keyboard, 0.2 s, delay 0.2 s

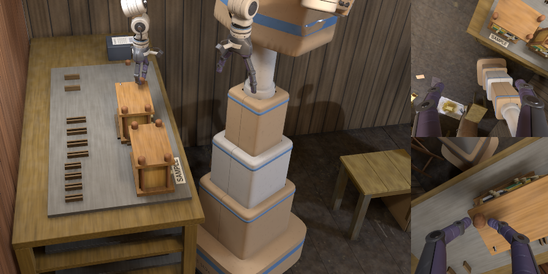R -205 1036 1707, -2 100 0, -27 0 -96, 29, tips 0 -23 146, 0 23 147. L 129 787 1319, 0 100 0, -67 0 74, 126, tips 0 75 146, 0 -74 147. Base. Camera 1205, 3 61 79, 100 -4 0

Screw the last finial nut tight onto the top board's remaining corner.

R> z3
